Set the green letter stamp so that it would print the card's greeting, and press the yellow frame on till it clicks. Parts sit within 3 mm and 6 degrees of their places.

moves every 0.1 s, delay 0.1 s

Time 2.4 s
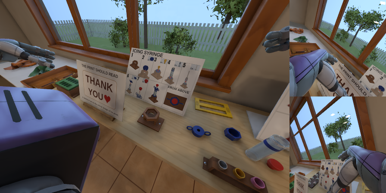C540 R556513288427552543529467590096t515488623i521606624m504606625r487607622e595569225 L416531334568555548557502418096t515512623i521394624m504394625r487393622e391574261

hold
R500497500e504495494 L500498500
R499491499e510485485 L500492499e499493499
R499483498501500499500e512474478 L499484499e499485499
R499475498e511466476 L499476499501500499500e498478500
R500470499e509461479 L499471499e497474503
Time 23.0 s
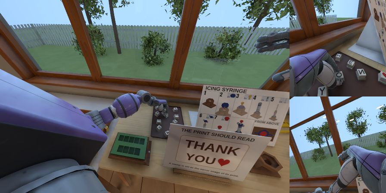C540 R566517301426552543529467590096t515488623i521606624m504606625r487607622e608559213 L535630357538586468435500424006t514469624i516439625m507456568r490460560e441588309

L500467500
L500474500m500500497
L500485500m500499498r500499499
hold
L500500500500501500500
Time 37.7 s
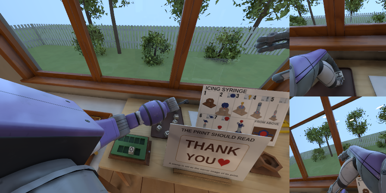C540 R566517302426552543529467590096t515488623i521606624m504606625r487607622e608559213 L556633370549587509519500402006t515469624i516438625m506457571r490460563e469592307

L500483500m500500497r500500497
L500474500m500500497e496493509
L500468501m500500497r500499497
L500469500
L501480500m500500497r500499498
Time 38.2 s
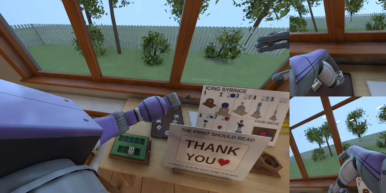C540 R566517301426552543529467590096t515488623i521606624m504606625r487607622e608559213 L556623370549587510519500402006t515469624i516438625m506456566r490459558e468590310

L500493500
L500500500
Lm500499499r500499499
L500498499500501499500
L500490495499503499500
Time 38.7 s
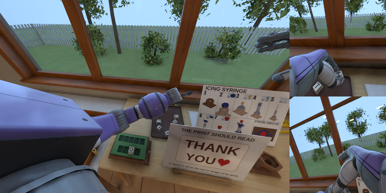C540 R566517301426552543529467590096t515488623i521606624m504606625r487607622e608559213 L556618370549587509519500402007t515469624i516438625m506456563r490458556e468589311

L500481489498506500500
L500469478496511500500
L499463469495516499500
L497459465494519499500e483489512
L495460465494520500500e485487513
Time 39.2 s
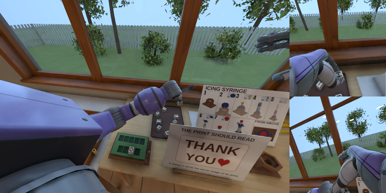C540 R566517301426552543529467590096t515488623i521606624m504606625r487607622e608559213 L555605359551586496502495400007t515469624i516438625m506455563r490457556e464587313

L493460465495520500500e487486512
L491460465495520499500
L487459466496520499500
L482460468496520499500
L477460469497520498500
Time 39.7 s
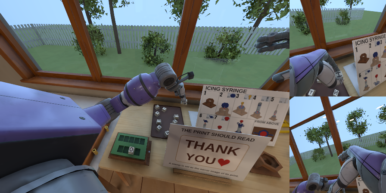C540 R566517301426552543529467590096t515488623i521606624m504606625r487607622e608559213 L550584341546585473468488406007t515469624i516438625m506455563r490457556e457581318

L473464471498520498500
L468469473500520498500
L464475474501521498500
L460487475502520498500
L458498477502520498500
